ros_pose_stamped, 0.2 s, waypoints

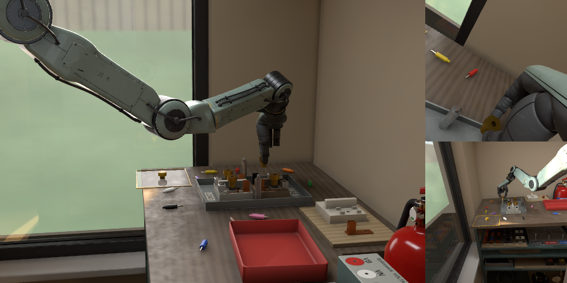R 726 325 95, 0 -1 -100, 26 97 -1, 9, tips 20 36 148, 21 76 150, 9 53 76, -14 51 67. Base. Camera 219 -1144 500, 22 95 -22, 97 -23 0
pose: {position: {x: 0.7265, y: 0.3252, z: 0.0955}, orientation: {x: -0.130, y: -0.991, z: 0.005, w: 0.001}}
gripper: {position: 0.0093}
thumb: {thumb_x: 0.0199, thumb_y: 0.0363, thumb_z: 0.1484}
index: {index_x: 0.0208, index_y: 0.0758, index_z: 0.1497}
middle: {middle_x: 0.0086, middle_y: 0.0535, middle_z: 0.0762}
ring: {ring_x: -0.0142, ring_y: 0.0514, ring_z: 0.0674}
base: {forward: 0.0000, left: 0.0000, turn_left: 0.000}

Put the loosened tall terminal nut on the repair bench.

pose: {position: {x: 0.7325, y: 0.3814, z: 0.0828}, orientation: {x: -0.380, y: -0.925, z: 0.004, w: -0.002}}
gripper: {position: 0.0000}
thumb: {thumb_x: 0.0218, thumb_y: 0.0503, thumb_z: 0.1445}
index: {index_x: 0.0227, index_y: 0.0630, index_z: 0.1457}
middle: {middle_x: 0.0086, middle_y: 0.0536, middle_z: 0.0761}
ring: {ring_x: -0.0137, ring_y: 0.0510, ring_z: 0.0676}
